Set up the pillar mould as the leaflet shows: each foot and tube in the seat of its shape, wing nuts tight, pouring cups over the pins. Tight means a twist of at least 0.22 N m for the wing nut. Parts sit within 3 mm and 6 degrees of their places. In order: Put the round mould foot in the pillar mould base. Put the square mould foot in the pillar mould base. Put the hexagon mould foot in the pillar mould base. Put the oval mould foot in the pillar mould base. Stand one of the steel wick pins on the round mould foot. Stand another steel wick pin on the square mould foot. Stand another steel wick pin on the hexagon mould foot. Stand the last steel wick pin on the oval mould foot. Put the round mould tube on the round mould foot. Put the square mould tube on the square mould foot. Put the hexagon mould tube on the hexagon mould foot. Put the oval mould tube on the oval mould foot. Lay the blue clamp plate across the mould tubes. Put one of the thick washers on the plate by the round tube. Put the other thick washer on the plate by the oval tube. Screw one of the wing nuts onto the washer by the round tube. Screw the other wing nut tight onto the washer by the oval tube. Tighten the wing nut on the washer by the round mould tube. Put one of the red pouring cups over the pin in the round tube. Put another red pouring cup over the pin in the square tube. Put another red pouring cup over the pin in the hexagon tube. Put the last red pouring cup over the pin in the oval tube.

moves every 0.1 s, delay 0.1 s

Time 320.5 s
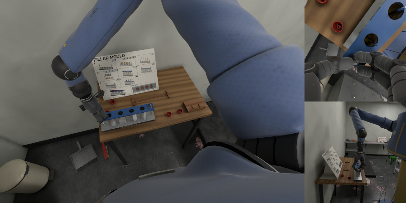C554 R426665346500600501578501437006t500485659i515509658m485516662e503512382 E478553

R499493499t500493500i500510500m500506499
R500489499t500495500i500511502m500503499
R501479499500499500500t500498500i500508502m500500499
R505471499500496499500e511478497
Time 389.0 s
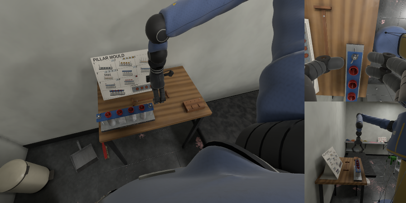C554 R507643365500600500525500403043t500467658i515532660m485532660e602511381 E478553

Re503499499
hold
hold
hold
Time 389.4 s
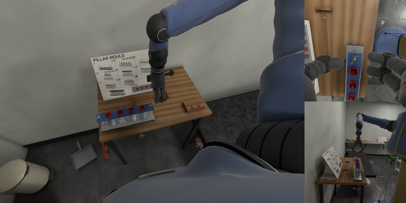C554 R507643365500600500525500403043t500467658i515532660m485532660e602511381 E478553

hold
hold
hold
hold
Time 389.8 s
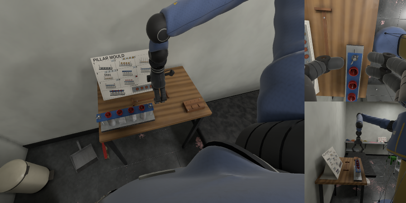C554 R507643365500600500525500403043t500467658i515532660m485532660e602511381 E478553

hold
hold
hold
hold
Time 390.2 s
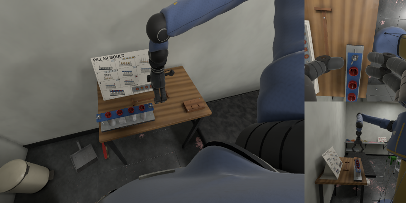C554 R507643365500600500525500403043t500467658i515532660m485532660e602511381 E478553

done
